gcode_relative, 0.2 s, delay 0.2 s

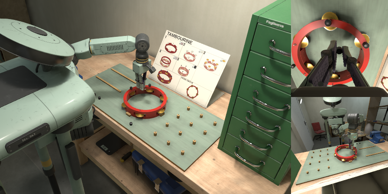R 662 66 101, 0 1 -100, 100 1 0, 12. Base. Camera -160 -754 929, 57 55 -62, 70 -71 1

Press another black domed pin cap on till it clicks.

G91 G1 X24.7 Y-36.4 Z-1.1 A0.0 B0.0 C0.0 S0.1
